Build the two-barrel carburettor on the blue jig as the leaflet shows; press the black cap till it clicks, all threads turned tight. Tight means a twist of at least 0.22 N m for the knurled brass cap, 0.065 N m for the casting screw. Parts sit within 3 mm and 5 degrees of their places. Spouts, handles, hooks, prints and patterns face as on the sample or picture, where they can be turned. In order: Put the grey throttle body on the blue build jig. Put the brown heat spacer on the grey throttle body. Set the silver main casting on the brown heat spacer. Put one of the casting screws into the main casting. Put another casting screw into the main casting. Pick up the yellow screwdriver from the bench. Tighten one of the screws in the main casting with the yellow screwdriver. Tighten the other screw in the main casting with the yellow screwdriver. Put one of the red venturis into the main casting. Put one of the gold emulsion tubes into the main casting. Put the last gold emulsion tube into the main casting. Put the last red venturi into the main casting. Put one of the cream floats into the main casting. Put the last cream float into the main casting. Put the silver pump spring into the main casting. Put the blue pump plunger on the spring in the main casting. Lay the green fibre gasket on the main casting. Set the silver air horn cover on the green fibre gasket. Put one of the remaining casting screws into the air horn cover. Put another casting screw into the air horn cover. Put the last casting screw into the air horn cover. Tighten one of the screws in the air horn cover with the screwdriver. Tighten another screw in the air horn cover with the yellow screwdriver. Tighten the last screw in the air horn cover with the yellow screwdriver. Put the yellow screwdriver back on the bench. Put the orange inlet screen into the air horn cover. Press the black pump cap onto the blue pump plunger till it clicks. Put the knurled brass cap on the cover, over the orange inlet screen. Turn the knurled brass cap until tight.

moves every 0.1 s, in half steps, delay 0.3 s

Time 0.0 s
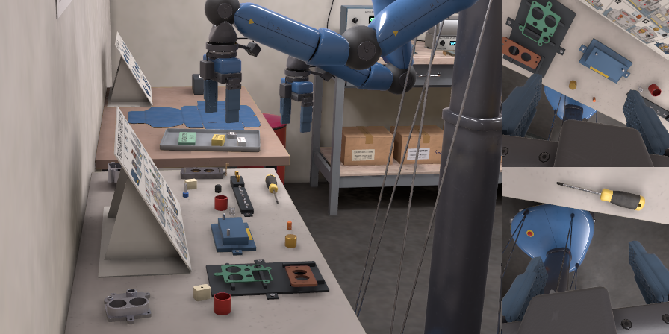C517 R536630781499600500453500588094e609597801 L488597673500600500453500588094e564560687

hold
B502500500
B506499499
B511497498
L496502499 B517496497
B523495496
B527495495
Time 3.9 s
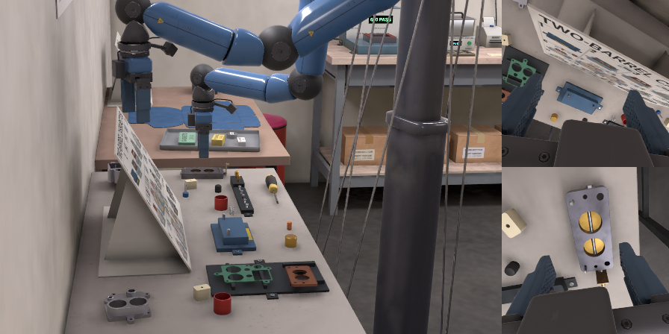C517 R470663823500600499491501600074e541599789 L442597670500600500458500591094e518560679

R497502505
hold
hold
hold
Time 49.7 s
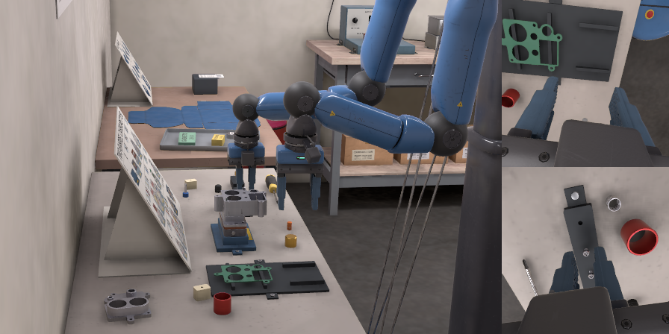C517 R503672757500600500401500487021e581598761 L530639644500600500600500505060e607599654

hold
hold
R500498500500500500479
hold
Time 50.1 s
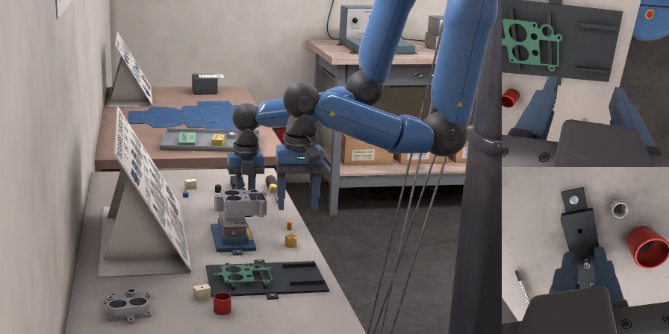C517 R503676757500600500401500487021e580597761 L530639644500600500600500505060e607599654

R500500500
hold
hold
hold
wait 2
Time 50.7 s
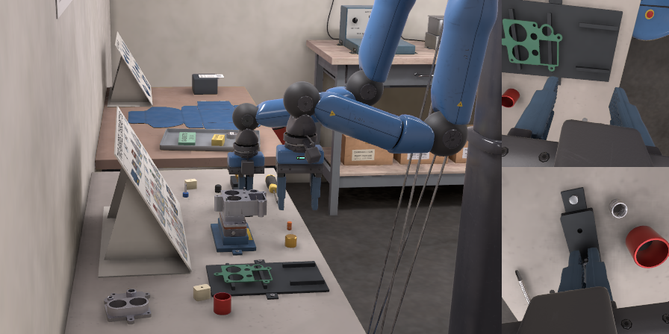C517 R502676757500600500401500487007e580597761 L530639644500600500600500505060e607599654

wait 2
R500484500
R500464498
R499436486
R498414470
R498402450
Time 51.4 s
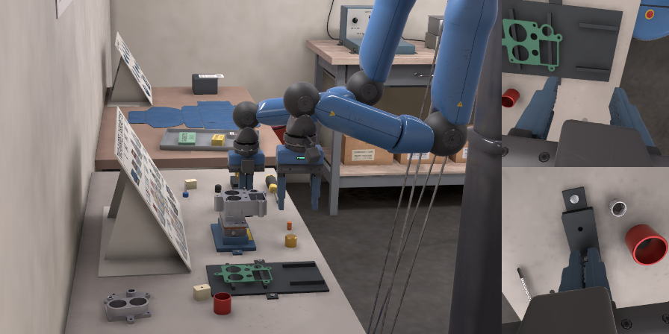C517 R502674757500600500401500487007e580598761 L530639644500600500600500505060e607599654

R497400434
R493410416
R492424404
R491446392
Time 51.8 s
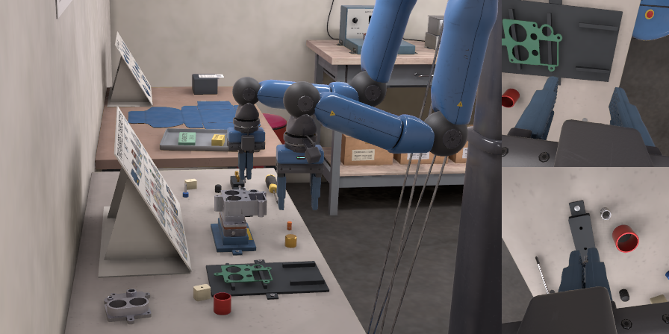C517 R502655749500600501401500487007e582598760 L530639644500600500600500505060e607599654

R490466382
R490484376
R490494376
R490500376
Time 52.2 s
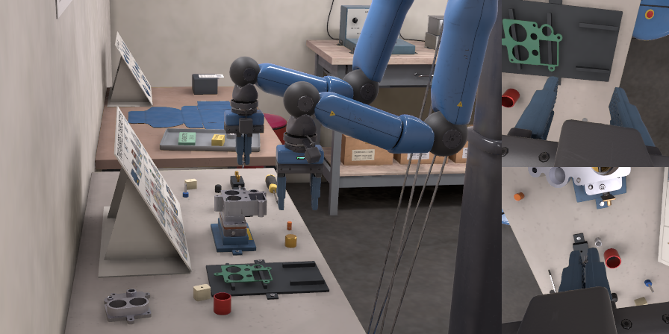C517 R500640723500600501401500487007e573595752 L530639644500600500600500505060e607599654

R490504380
R492516402
R494532428
R497540458
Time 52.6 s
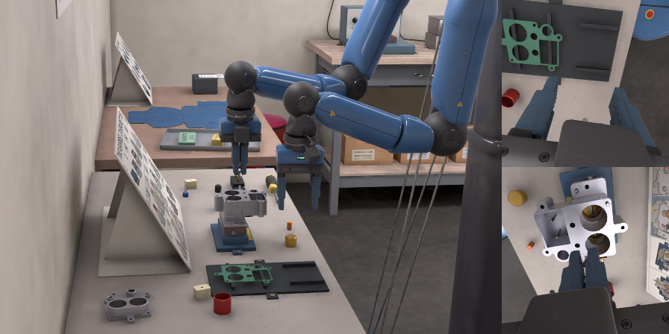C517 R498639696500600501401500487007e564589739 L530639644500600500600500505060e607599654

R498538480
R500528494
R500518500
R500512502
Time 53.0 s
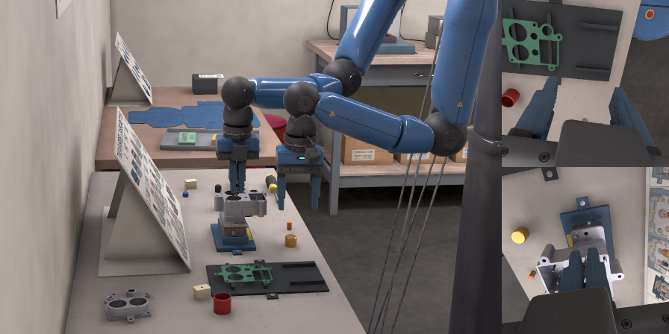C517 R497647685500600501401501487007e561586733 L530639644500600500600500505060e607599654

R500506500
R500502500
hold
hold
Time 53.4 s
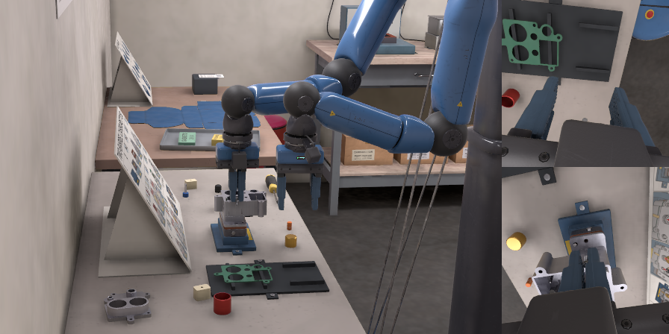C517 R497650685500600500401500487007e561586733 L530639644500600500600500505060e607599654

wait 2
R500522500
R500542502
R500548502
R500542500
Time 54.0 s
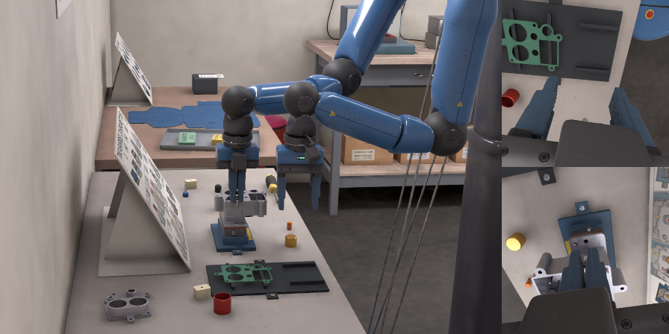C517 R497652685500600500401500487007e560585733 L530639644500600500600500505060e607599654

R500530500
R500520500
hold
R502502500
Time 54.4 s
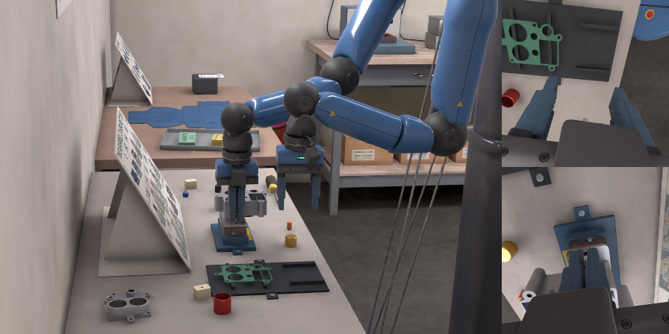C517 R497661686500600500401500487007e559584732 L530639644500600500600500505060e607599654

hold
hold
R500504500
R500508500
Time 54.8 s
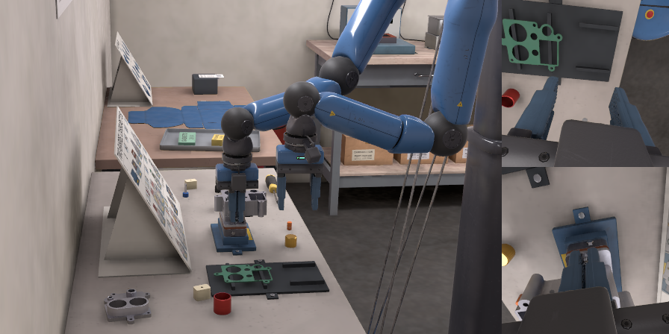C517 R497663686500600500401500487007e559584732 L530639644500600500600500505060e607599654

hold
hold
R500500500
hold
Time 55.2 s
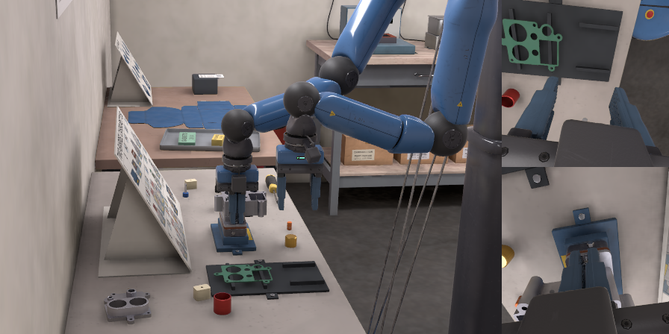C517 R497664685500600500401500487007e559584732 L530639644500600500600500505060e607599654

R500500500500500500510
R500500500500500500507
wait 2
R500494500
R500474500
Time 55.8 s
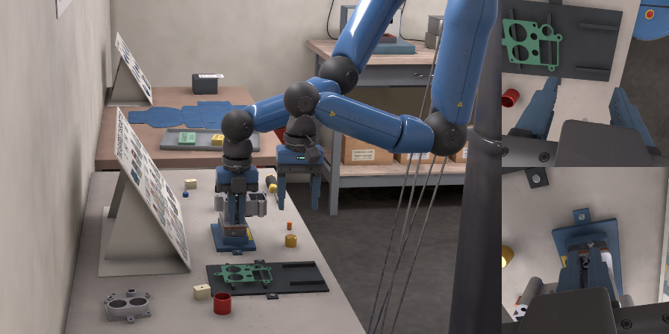C517 R497664685500600500401500487015e558584731 L530639644500600500600500505060e607599654

R502454502
R500448502
R500452502
R502464500500500500500
